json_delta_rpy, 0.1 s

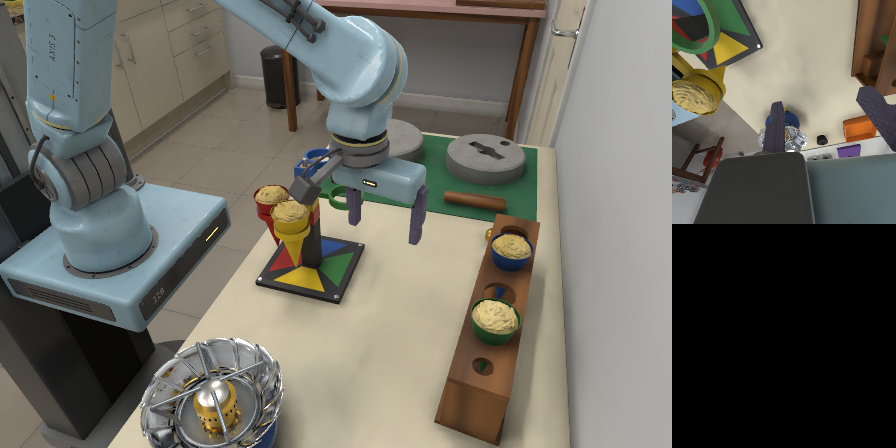R 546 -27 204, 0 0 -100, 98 -19 0, 72. Base. Camera 687 -497 568, -27 75 -61, 95 32 -3

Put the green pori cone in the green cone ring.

{"arm": {"position": {"x": 25.6, "y": -7.6, "z": -5.0}, "rotation": {"roll": -0.3, "pitch": -0.2, "yaw": 0.9}}}
